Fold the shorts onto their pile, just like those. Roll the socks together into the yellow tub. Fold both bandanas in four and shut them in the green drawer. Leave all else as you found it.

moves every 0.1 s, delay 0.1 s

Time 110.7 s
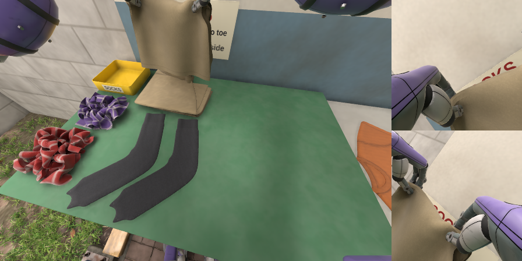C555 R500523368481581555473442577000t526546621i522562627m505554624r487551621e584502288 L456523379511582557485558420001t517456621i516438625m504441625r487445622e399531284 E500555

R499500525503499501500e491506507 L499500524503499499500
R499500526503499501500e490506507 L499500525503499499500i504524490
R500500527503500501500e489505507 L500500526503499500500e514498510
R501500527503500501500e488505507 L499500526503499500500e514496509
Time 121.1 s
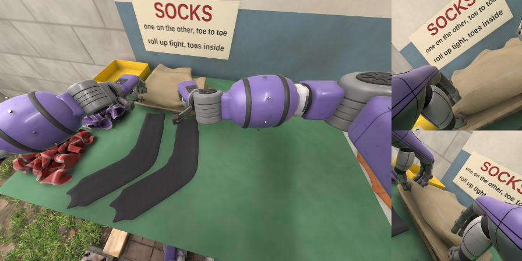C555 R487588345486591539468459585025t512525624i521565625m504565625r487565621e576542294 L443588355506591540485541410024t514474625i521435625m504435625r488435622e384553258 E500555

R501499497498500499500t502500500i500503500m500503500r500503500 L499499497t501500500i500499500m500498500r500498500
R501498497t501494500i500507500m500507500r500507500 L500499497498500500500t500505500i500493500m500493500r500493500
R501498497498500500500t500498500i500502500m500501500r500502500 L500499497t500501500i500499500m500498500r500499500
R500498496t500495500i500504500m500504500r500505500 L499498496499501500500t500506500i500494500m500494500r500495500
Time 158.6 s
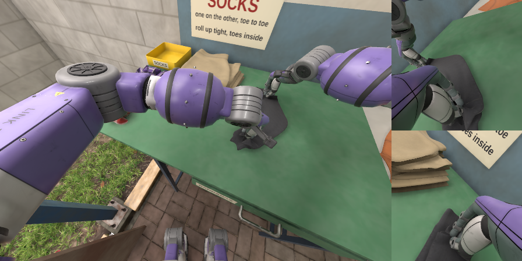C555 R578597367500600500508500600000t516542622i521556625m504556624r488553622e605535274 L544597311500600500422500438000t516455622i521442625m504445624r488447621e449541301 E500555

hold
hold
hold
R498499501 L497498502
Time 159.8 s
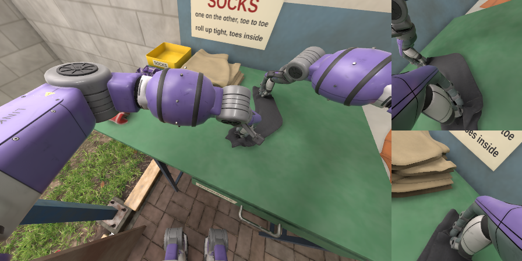C555 R575598369500600500508500600000t516542622i521557625m504556624r488553622e603536277 L540598313500600500422500438000t516455622i521442625m504445624r488447621e446541301 E500555

Lt500504501i499502499m500498501r500495500
R500502502t500504499i499495498m501500500r500502500 L499501499t499510502i500498500m500496501r500493500
Rt500496501i500501500m500503501r500506500 L498501499t499511502m500495501r500494500
R500501503t499490502i500505500m500506501r500508500 L498501499t500512502i500494501m500493501r500494500
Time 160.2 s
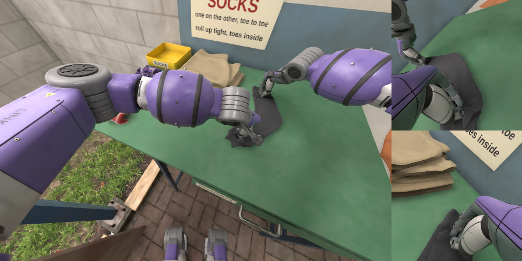C555 R575599370500600500508500600000t515542622i521557625m504556624r488554622e603536277 L540599313500600500422500438004t515461623i521442625m504442625r488442621e445541301 E500555

R501501504m500505501r500507500 L498500499t500505501m501495501r500497500
R501501505t499487502i500509501m500509502r500508500 L498500498t500506500i500492500m501492501r500495500
R501501504t500491501m500507502r500504500 L498501498t500502500i500494500m501495501r500498500
R501501504t500488501i500510501m500511501r500506500 L498501498t500506500i500491499m500492500r500495500
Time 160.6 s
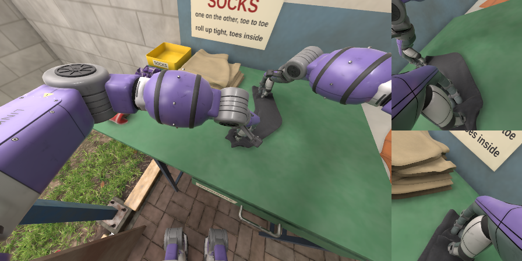C555 R575598371500600500508500600018t515530624i521564625m504563625r488564622e602536278 L539598312500600500422500438020t515470624i521435625m505435625r488436621e445541301 E500555

R500501504t500492500i500506500m500507500r500502500 L497501498t500503500i500494500r500497500
R500501504t500490500i500509500m500510500r500506500 L497501497t500506500i500492500m500492500r500494500
R500501504i500506500r500504500 L497500498m500494500
R500501504t501491500i500508500m500504500r500506500 L497500498t500506500i500493500m500492500r500494500
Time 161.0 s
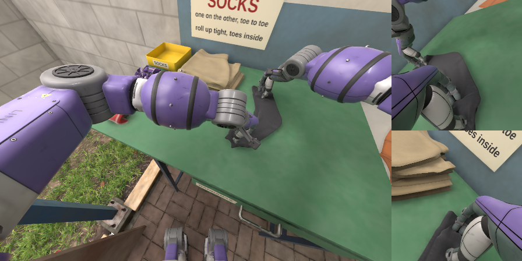C555 R575599373500600500508500600038t515520624i521573625m504574625r488569622e600536279 L538599311500600500422500438033t515475624i521427625m505427625r488430621e443542301 E500555

R501501503t501491499i500507499m500502500r500506500 L498500498t500505500i500494500m499494500
Rt501492499i500507499m500502500r500505500 L498501499t500505500i500494500m499494500r500495500
R500500501i500506500m500503500r500504500 L497500499t500505500i500495500m499495500r500496500
R500498501t500499500m500501500r500501500e500495501 L497498499i500497500
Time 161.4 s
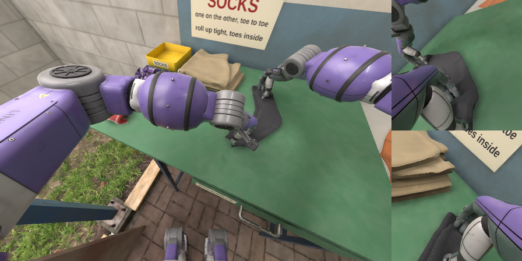C555 R576599374500600500508500600052t516512623i521581624m504576625r488576622e599536280 L536599310500600500422500438046t515481624i521420625m504420625r488424621e442542301 E500555

R500495500t500509501i500496501m500498500r500496500 L498495499t500503500i500498500m500498500r500498500
R500490500t500516500i500491500m500496500 L498490499i500502500m500501500
R500486499t500518498i500489499m500495499 L498486500t500502500m501503500r500498500
R500482499t499495500i500502500m500504500r500506500 L497483500i500503500e497486502
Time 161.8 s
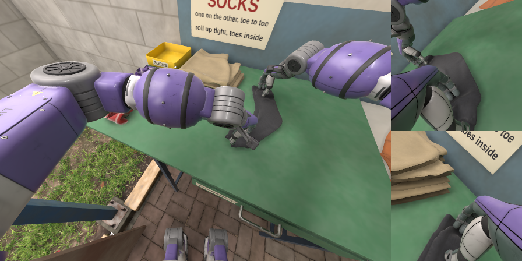C555 R575595374500600500508500600038t516522624i521576625m504574625r488573622e600534280 L535595310500600500422500438051t515484624i521419625m504418625r488422621e441540301 E500555

R500480499t499491501i500504501m500504501r500505500 L497481500t500502500i500501500m500501500r500498500
R500479498t500488502i500506501m500506501r500507500 L498479499r500498500
R500480498t500494500 L498480500
R499488499r500502500 L498488500
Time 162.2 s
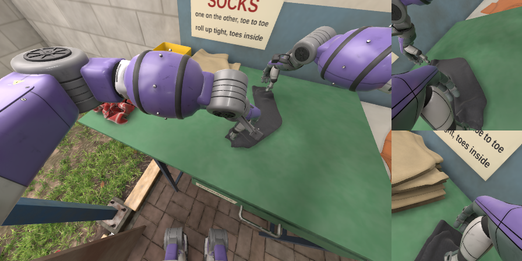C555 R576587373500600500508500600049t515515625i521579626m504579626r488580622e601531279 L534587310500600500422500438051t514486624i521420625m504420625r487419621e440535301 E500555

R500496500t500499500
hold
hold
hold
L499500500 B500500499
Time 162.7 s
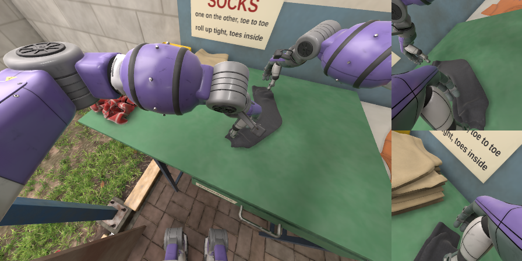C555 R575585373500600500508500600052t515513625i521580626m504580626r488581622e602530279 L534585310500600500422500438052t514486624i521420625m504420625r487419621e439533302 E500555

L496500501500499500500 B500499497
L493500501 B500497494
L490500501500498500500 B501496492
L488500502500498500500 B501496490
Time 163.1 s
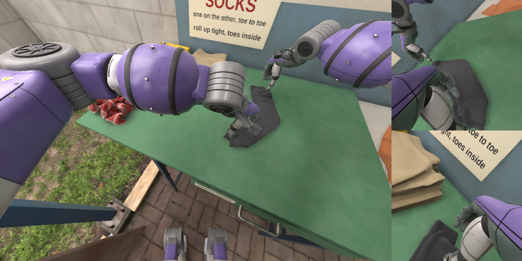C555 R575585373500600500508500600052t515513625i521580626m504580626r488581622e601530279 L532584310500600500423500437052t514486624i521420625m504420625r487419621e437533301 E500555

L486501503500498500500 B501495489
L483500503500497500500 B501494486
L481500501500497500500e483497496 B501493484
L479500502500496500500e481496495 B501492483
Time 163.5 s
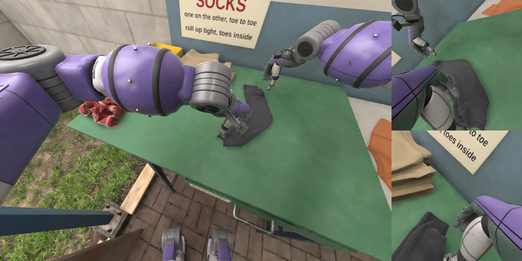C555 R575585373500600500508500600052t515513625i521580626m504580626r488581622e601530279 L525584311500600500425500434052t514486624i521420625m504420625r487419621e431534300 E500555

L478500502500496500500 B501492482
L476500501500496500500 B501491480
L473500501500496500500 B501491479
L473500501500495500500 B501490478
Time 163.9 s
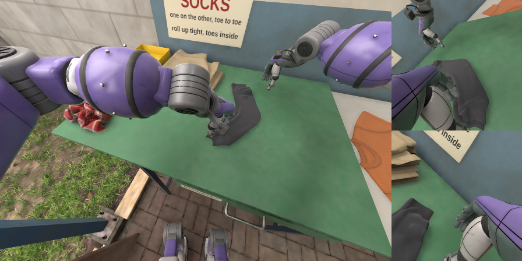C555 R576585373500600500508500600052t515513625i521580626m504580626r488581622e601530279 L515585312500600500429500429052t514486624i521420625m504420625r487419621e421533297 E500555

L473500501500495500500 B502490477
L472500500500495501500e475497488 B502490476
L472500500499495501500e475496487 B501490477
L471500499500495500500e475496485 B501489477
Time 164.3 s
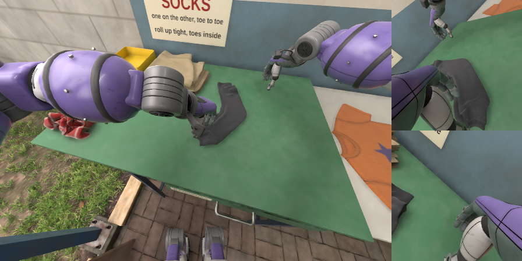C555 R575585373500600500508500600052t515513625i521580626m504580626r488581622e600530279 L502585312500600500435500424052t514486624i521420625m504420625r487419621e410533291 E500555

L471500498500495500500 B501489477
L473500498500496500500 B502490477
L473501497499496500500 B502490477
L473500497499495501500 B501491478
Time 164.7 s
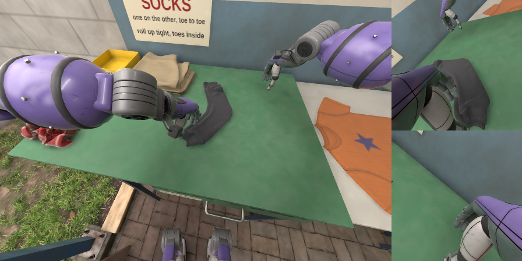C555 R575585373500600500508500600052t515513625i521580626m504580626r488581622e600530280 L490585311501600500441501420052t514486624i521420625m504420625r487419621e399532284 E500555

L476500497500496501500 B501491480
L476500496500496500500 B501491481
L479500497500496500500 B501492482
L480500497500497500500 B501493483
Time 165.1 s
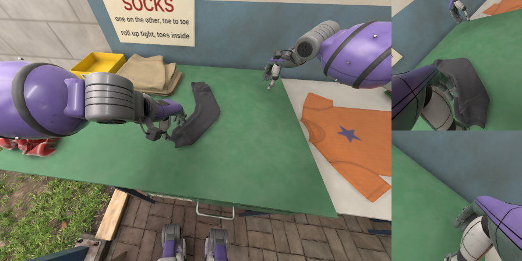C555 R575585373500600500508500600052t515513625i521580626m504580626r488581622e601530279 L479585310500600500446500416052t514486624i521420625m504420625r487419621e391532276 E500555

L482500497500497500500 B501494485
L485500497500497500500 B501494488
L488500497500498500500 B501495489
L490500498500498500500e494496491 B501496491
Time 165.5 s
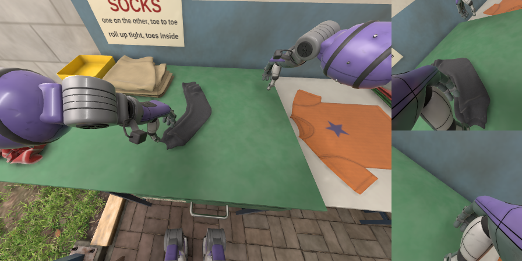C555 R575585373500600500508500600052t515513625i521580626m504580626r488581622e601530279 L472585308500600500450500414052t514486624i521420625m504420625r487419621e385532270 E500555

L492500498 B500497494
L495500499 B500498496
L497500499
hold
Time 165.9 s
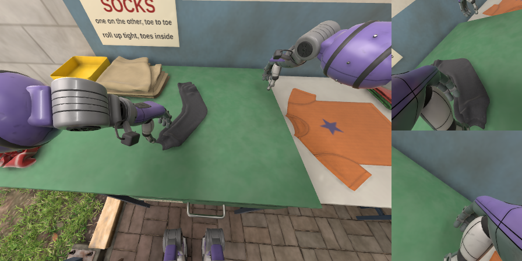C555 R575585373500600500508500600052t515513625i521580626m504580626r488581622e601530279 L469585308500600500451501413052t514486624i521420625m504420625r487419621e383531267 E500555

hold
hold
hold
R500499500 L500501500
R500495500e499511499 Le500498500
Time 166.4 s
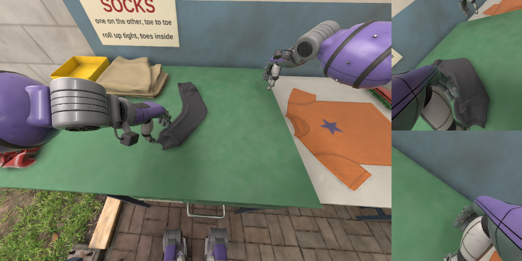C555 R575585373500600500508500600052t515513625i521580626m504580626r488581622e601530279 L469585308500600500451500413052t514486624i521420625m504420625r487419621e383531266 E500555

R500490500e497517498 L500501500e501495499
R500487500e495514498 Le501493499
R500484501e493509499 Le501491499
R500485500e492508499 Le501491498
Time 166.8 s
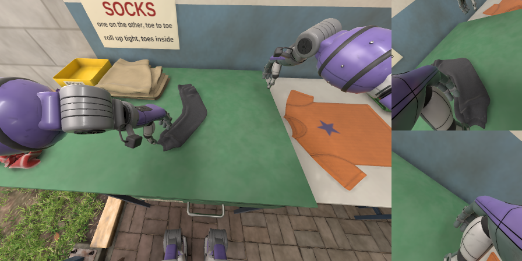C555 R575584374500600500508500600052t515513625i521580626m504580626r488581622e600539279 L469589309500600500451500413052t514486624i521420625m504420625r487419621e384533267 E500555

R500486500e491506499 L500499500e501491498
R500492500e490508499 Le501493498
R500497500e490512500
R500501500e493512500
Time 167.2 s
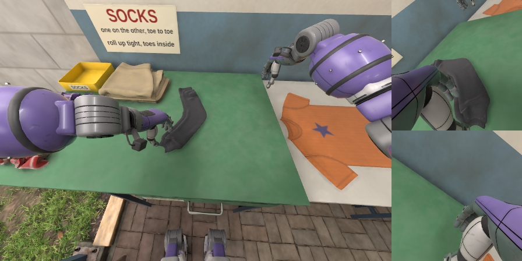C555 R575585376499600500508500600052t515513625i521580626m504580626r488581622e596548280 L469595310500600500451500413052t514486624i521420625m504420625r487419621e384535268 E500555

Re496507500
R500499500
hold
hold
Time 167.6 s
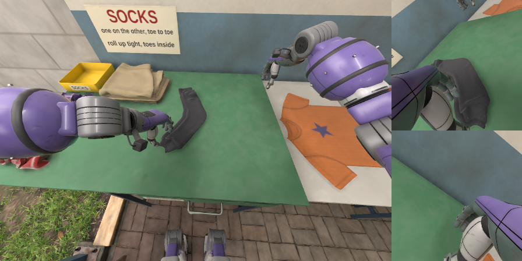C555 R576585376500600500508500600052t515513625i521580626m504580626r488581622e594552281 L469595310500600500451500413052t514486624i521420625m504420625r487419621e384535268 E500555

R492501493502494501500
R484502485504489502500
R481502481505487502500
R481501481505487502500
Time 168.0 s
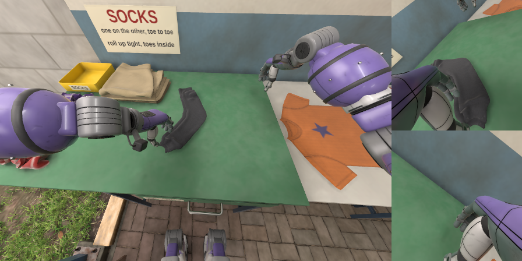C555 R571586371498600504497496600052t515513625i521580626m504580626r488581622e597553277 L469595310500600500451500413052t514486624i521420625m504420625r487419621e384535268 E500555

R481502482504487503500
R481503482504487503500
R481503482505487502500
R482502482505487502500
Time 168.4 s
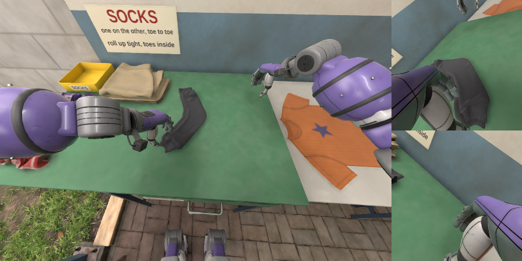C555 R562587364494599510477488597052t515513625i521580626m504580626r488581622e602556270 L469595310500600500451500413052t514486624i521420625m504420625r487419621e384535268 E500555

R481503482504487503500
R481503482504487503500
R482503482504487502500
R482502482504487502500
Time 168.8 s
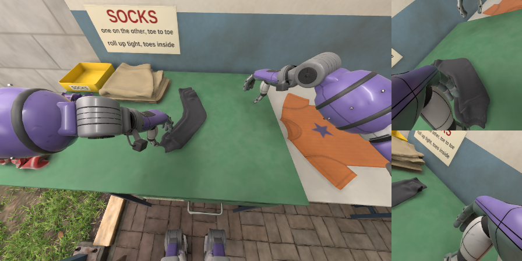C555 R554588356488598516460481589052t515513625i521580626m504580626r488581622e606558264 L469595310500600500451500413052t514486624i521420625m504420625r487419621e384535268 E500555

R481502482505486503500
R482503483505487503500
R482503483504487502500
R482503482504487502500
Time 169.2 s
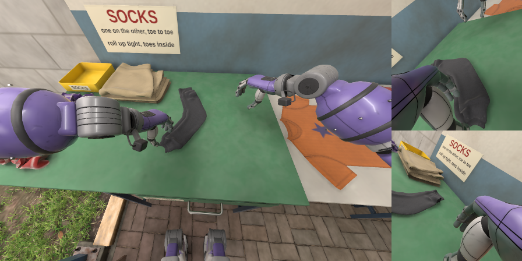C555 R545589348481596520443473578052t515513625i521580626m504580626r488581622e608559259 L469595310500600500451500413052t514486624i521420625m504420625r487419621e384535268 E500555

R481503482504487503500
R481502483504487503500
R481502482505487502500e502500496
R483503483504488502500
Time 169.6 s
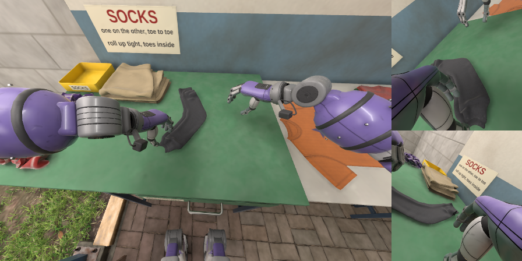C555 R537590341474594522430466563052t515513625i521580626m504580626r488581622e609560256 L469595310500600500451500413052t514486624i521420625m504420625r487419621e384535268 E500555

R490502490502492502500
hold
hold
R498500495500499500500 L503506503500502500500t501499500r500501500
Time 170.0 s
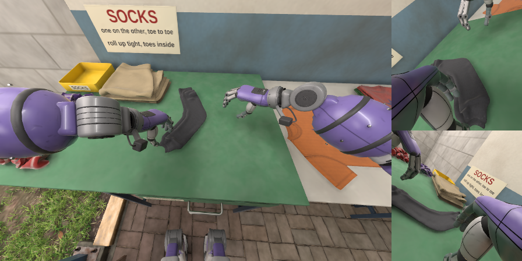C555 R533590337470593522425463555052t515513625i521580626m504580626r488581622e609560255 L469595310500600500451500413052t514486624i521420625m504420625r487419621e384535268 E500555

R496501489 L507513506500504500500t501495500i500502500m500501500r500503500
R496502487501499501500 L508515507500505500500t500498500m500502500r500502500
R496502487 L507514506500506500500t500497500m500501500r500503500
R496501488500499501500 L505512504500505500500t500492499i500505500m500503500
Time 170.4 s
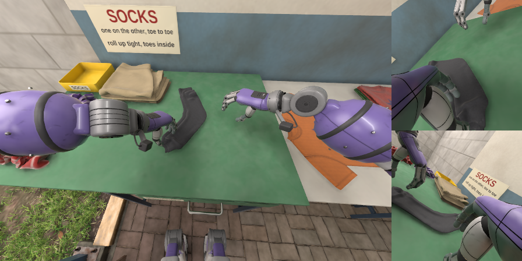C555 R531591332469592523425461553052t515513625i521580626m504580626r488581622e611560252 L472600312500600500445500416047t515483624i521422625m504421625r488421621e386537270 E500555

R496502488 L503512503500505500500t500499500i500500501m500500501
R495501487500499501500 L501512502t500494500i500504500m500502500
R496501488501498501500 L500511500t500504501i500499500
R497502488 L500511500
